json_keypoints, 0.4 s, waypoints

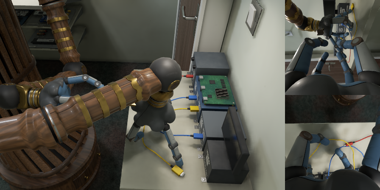R 689 -185 29, -18 10 -98, 49 87 0, 33, tips 0 -26 163, 146 0 157, 0 26 163, -146 0 158. L 543 -201 137, 96 27 -4, 16 -69 -71, 48, tips 0 34 178, 33 0 179, 0 -34 179, -34 0 179. Camera 832 -670 679, -22 69 -69, 95 31 0
{"right": {"points": [710.1, -197.6, 146.2, 675.7, -208.1, 28.8, 701.5, -162.3, 28.9], "thumb": [0.0, -26.4, 162.8], "index": [145.5, 0.2, 157.5], "middle": [0.1, 25.8, 163.0], "ring": [-145.6, -0.3, 157.7]}, "left": {"points": [427.7, -233.8, 142.0, 548.7, -224.7, 113.4, 537.5, -178.2, 161.5], "thumb": [0.0, 33.8, 178.5], "index": [33.4, 0.0, 178.6], "middle": [0.1, -33.6, 178.6], "ring": [-33.7, 0.0, 179.0]}}

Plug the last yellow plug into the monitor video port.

{"right": {"points": [733.0, -212.5, 184.8, 701.3, -224.9, 66.7, 726.4, -178.5, 66.9], "thumb": [0.0, -26.8, 162.9], "index": [145.3, 0.2, 157.6], "middle": [0.0, 25.9, 162.9], "ring": [-145.1, -0.3, 158.3]}, "left": {"points": [427.9, -233.2, 142.1, 548.9, -223.9, 113.6, 537.7, -177.6, 161.5], "thumb": [0.0, 33.9, 178.5], "index": [33.2, 0.0, 178.6], "middle": [0.1, -33.7, 178.5], "ring": [-33.9, 0.0, 178.9]}}
